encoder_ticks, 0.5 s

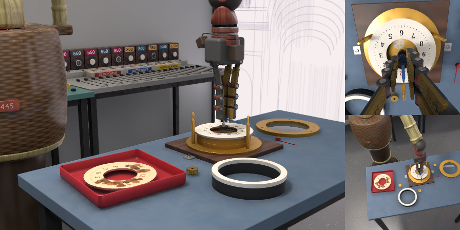R joints -49 39 33 73 0 35 33, 455 487 96, 0 1 -100, -27 96 1, 14. Torso joints 404. Camera 1341 -67 334, -88 41 -23, 43 91 -1
1493,2486,2428,2875,2053,2444,2423,14,404

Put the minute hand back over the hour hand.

1493,2494,2432,2873,2051,2431,2419,0,404
